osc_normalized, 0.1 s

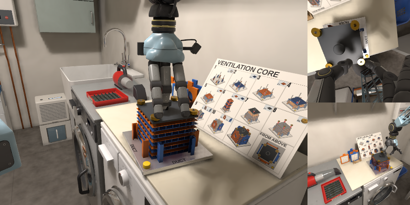R 509 -192 211, 1 0 -100, -64 -77 0, 35, tips 0 -30 176, 30 125 157, 0 28 178, -30 124 157. Base. Camera 92 -519 402, 71 60 -36, 65 -76 3

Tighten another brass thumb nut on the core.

[0.044, 0.018, 0.015, 0.000, -0.002, 0.282, 0.55, 0.000, 0.000, 0.000, 0.000, 0.000, 0.000, 0.000, 0.000, 0.000, 0.000, 0.000, 0.000, 0.000, 0.000, 0.000]
